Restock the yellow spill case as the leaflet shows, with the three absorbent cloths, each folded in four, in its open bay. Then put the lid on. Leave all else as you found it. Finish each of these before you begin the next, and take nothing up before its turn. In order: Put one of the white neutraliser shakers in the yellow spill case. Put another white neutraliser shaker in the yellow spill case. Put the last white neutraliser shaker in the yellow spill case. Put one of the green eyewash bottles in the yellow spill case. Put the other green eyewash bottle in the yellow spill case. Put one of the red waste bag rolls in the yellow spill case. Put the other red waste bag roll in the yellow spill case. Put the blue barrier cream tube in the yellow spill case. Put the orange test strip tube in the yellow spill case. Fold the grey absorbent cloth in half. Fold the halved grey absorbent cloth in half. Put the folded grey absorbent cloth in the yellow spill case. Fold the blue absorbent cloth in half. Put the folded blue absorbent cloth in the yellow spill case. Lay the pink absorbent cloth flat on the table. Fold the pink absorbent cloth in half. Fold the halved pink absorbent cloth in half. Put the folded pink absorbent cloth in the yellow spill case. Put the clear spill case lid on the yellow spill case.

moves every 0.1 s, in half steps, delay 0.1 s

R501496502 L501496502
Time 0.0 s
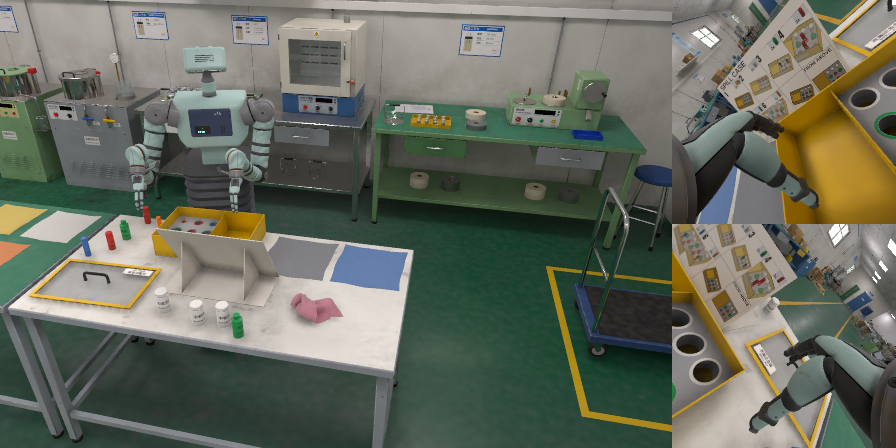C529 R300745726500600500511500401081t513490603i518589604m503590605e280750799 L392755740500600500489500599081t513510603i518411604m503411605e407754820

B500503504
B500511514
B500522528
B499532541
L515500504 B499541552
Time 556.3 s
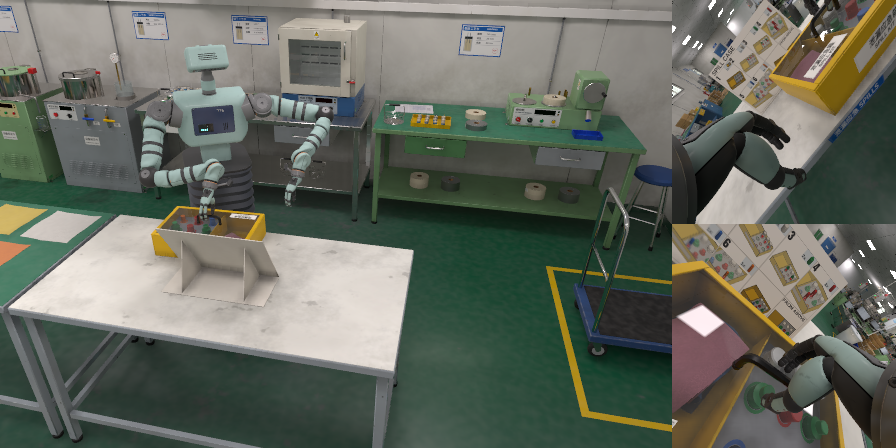C529 R363763737500600501467501405043t512512605i518567605m504567605e297732762 L450768773500600500534500594040t512487604i518434605m503434605e487692854

R478436504498486501500t500496500i500504500m500503500e475456461
R466442508500486500500t500498500i500502500e454422442
R457456507500488500500t500497500i500502500m500502500e447428454
R450472506500490500500i500502500m500502500e445450478
R444480507503490501500e438460490
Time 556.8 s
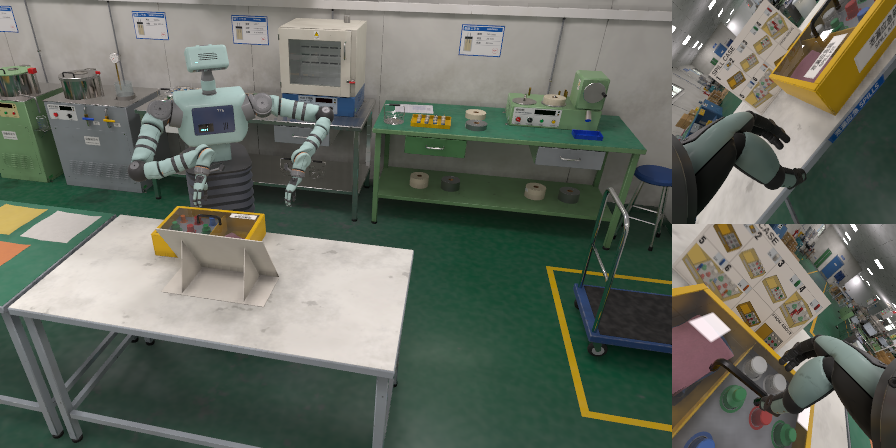C529 R355749739500600499480499402050t512508605i518570605m504571605e285718752 L450768772500600500534500594040t512487604i518434605m503434605e487692854

R438480505503490501500t501498500i500502500m500502500e430458498
R433484503500490500500e424470512
R428486503500490500500t500498500i500502500m500502500e420484527
R427488504501490502500
R424488503501490502500t500498500i500502500m500502500
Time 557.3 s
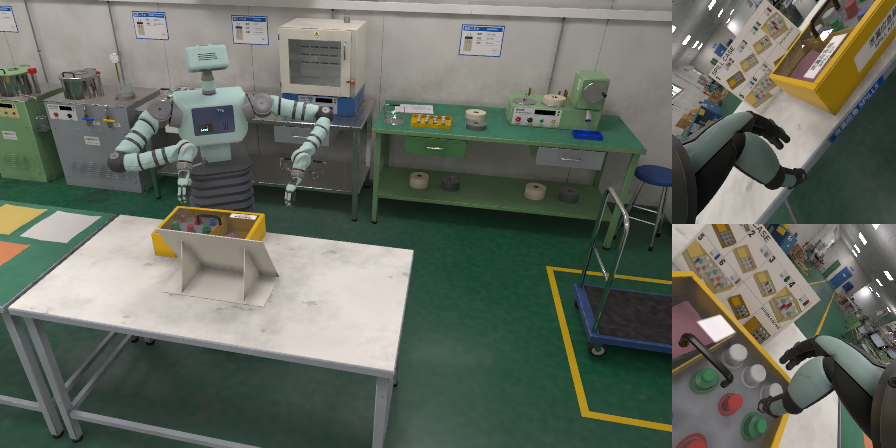C529 R337745739500600500490500401054t513506605i518573605m504573605e263710757 L450768773500600500534500594040t512487604i518434605m503434605e487692854

R422490504500490500500
R432490506500488500500t500498500i500502500m500502500e424504568
R456490506499486498500e480616605
R466494503497494499500e546692633
R466502503499504503500e597682629
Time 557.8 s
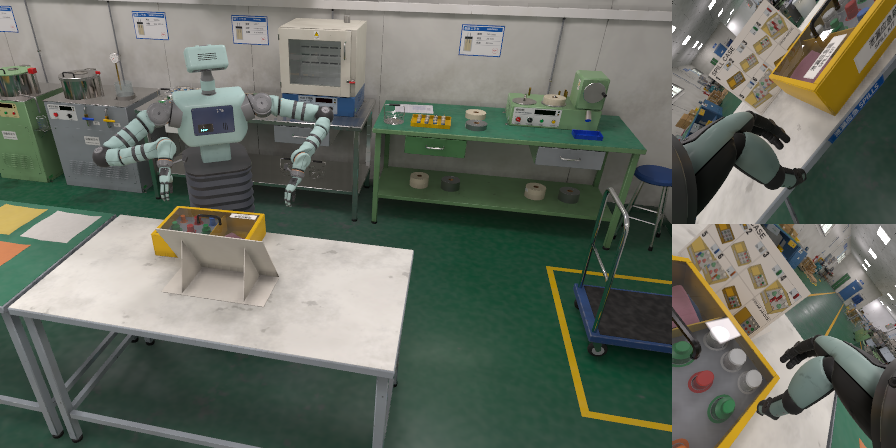C529 R321742740502600500502500400059t513504605i518575605m504575605e253728781 L450768773500600500534500594040t512487604i518434605m503434605e487692854

R479506503502506504500e576600575
R495504503e531530523
hold
hold
hold
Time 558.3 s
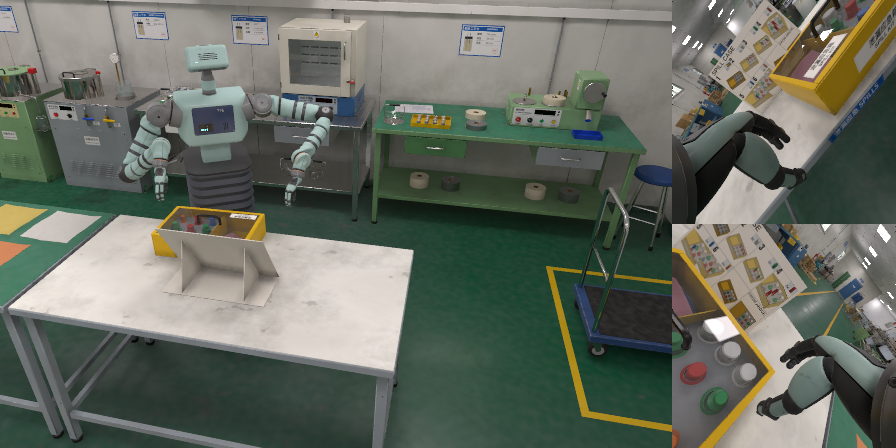C529 R318743740500600501499501400059t513504605i518575605m504575605e263741791 L450768772500600500534500594040t512487604i518434605m503434605e487692853

hold
hold
hold
R501496502
R501496502
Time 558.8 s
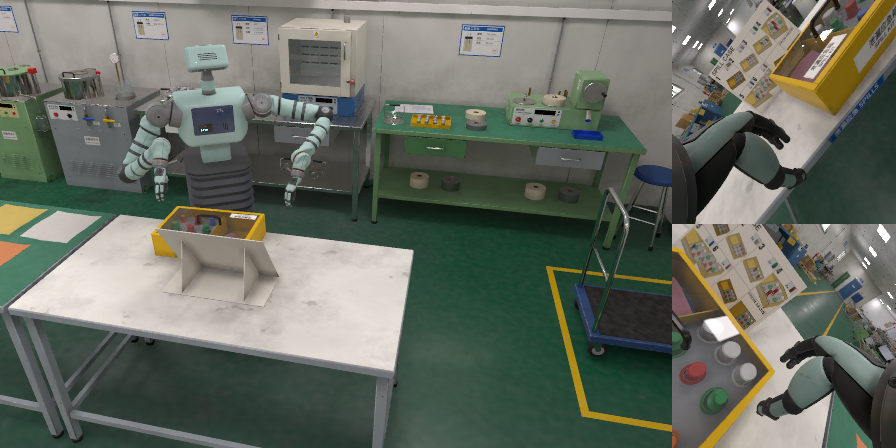C529 R318743740500600501499501400059t513504605i518575605m504575605e263741791 L450768773500600500534500594040t512487604i518434605m503434605e487692853

hold
R499498503
hold
hold
hold
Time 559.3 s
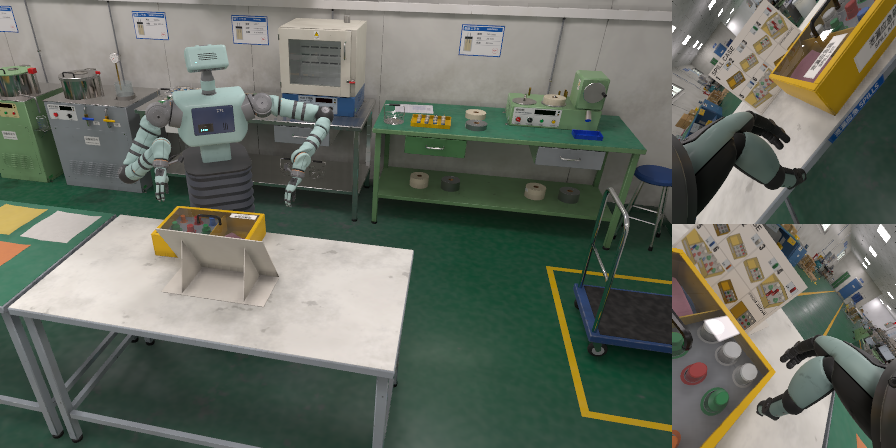C529 R318743740500600501499501400059t513504605i518575605m504575605e263741791 L450768773500600500534500594040t512487604i518434605m503434605e487692853

hold
hold
hold
hold
hold
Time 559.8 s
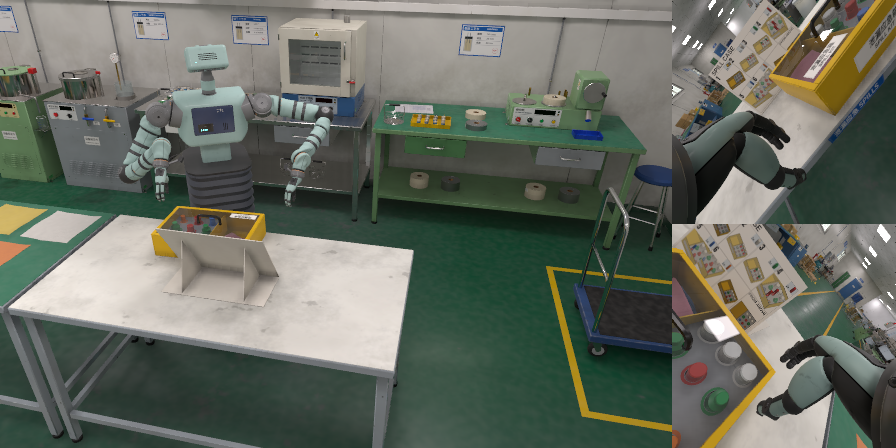C529 R318743740500600501499501400059t513504605i518575605m504575605e263741791 L450768773500600500534500594040t512487604i518434605m503434605e487692853

done
